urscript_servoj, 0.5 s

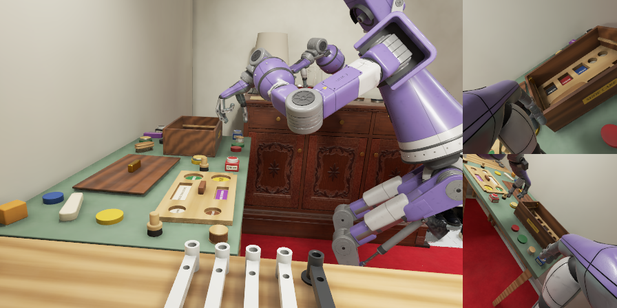R joints 74 66 -20 132 87 -84 9, 415 -199 992, 0 0 -100, 70 71 0, 96, tips 15 -12 123, 24 106 124, 6 106 125, -10 40 66. L joints 76 44 -36 116 33 -102 61, 541 230 901, -1 -3 -100, -93 -36 2, 53, tips 15 5 124, 21 -62 126, 4 -63 125, -10 -41 66. Torso joints 358. Base. Camera 110 1215 1072, 38 -89 -27, -91 -40 4
servoj([1.2963, 1.1490, -0.3545, 2.3023, 1.5161, -1.4588, 0.1627]) # right
rq_move(0) # right
set_thumb([0.015, -0.012, 0.123]) # right
set_index([0.024, 0.106, 0.124]) # right
set_middle([0.006, 0.106, 0.125]) # right
set_ring([-0.010, 0.040, 0.066]) # right
servoj([1.3260, 0.7738, -0.6303, 2.0332, 0.5813, -1.7846, 1.0569]) # left
rq_move(115) # left
set_thumb([0.015, 0.005, 0.124]) # left
set_index([0.021, -0.062, 0.126]) # left
set_middle([0.004, -0.063, 0.125]) # left
set_ring([-0.010, -0.041, 0.066]) # left
set_torso([0.358])
set_base([0.000, 0.000, 0.0000])

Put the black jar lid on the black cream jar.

servoj([1.2977, 1.1485, -0.3550, 2.3038, 1.5164, -1.4603, 0.1648]) # right
set_middle([0.005, 0.106, 0.125]) # right
servoj([1.3249, 0.7755, -0.6290, 2.0344, 0.5824, -1.7842, 1.0570]) # left
set_thumb([0.015, 0.006, 0.124]) # left
set_base([0.103, 0.014, 0.0904])
